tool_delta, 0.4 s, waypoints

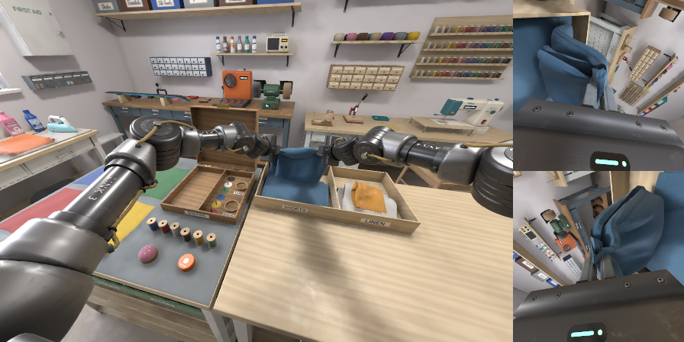R 274 351 655, -9 48 87, -12 86 -49, 8. L 95 370 703, 48 47 74, 11 -87 48, 7. Base. Camera 1426, 0 57 82, 100 0 0

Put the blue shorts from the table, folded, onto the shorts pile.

R498537494500500500498 L499469495500500500497 B500500500
